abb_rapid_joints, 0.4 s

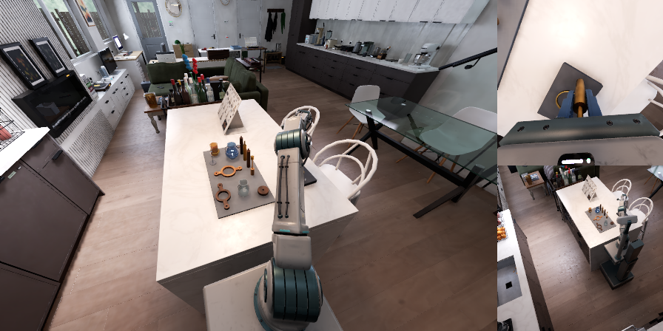R joints 23 61 -26 48 23 74 99, 641 -375 112, 0 0 -100, 62 -78 0, 22. Torso joints 606. Base. Head -19 42. Camera 3 123 713, 70 -24 -67, -32 -95 0
MoveAbsJ [23.0,61.5,-25.7,48.2,23.5,74.3,98.6], vmax, fine, tool0;
g_MoveTo 21.6;
Set_torso [605.7];
Set_base [0.0,0.0,0.0];
Set_head [-18.9,42.4];

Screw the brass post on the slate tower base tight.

MoveAbsJ [22.2,61.8,-27.7,47.8,24.8,74.8,109.0], vmax, fine, tool0;
g_MoveTo 36.6;
Set_base [-0.1,0.0,0.0];
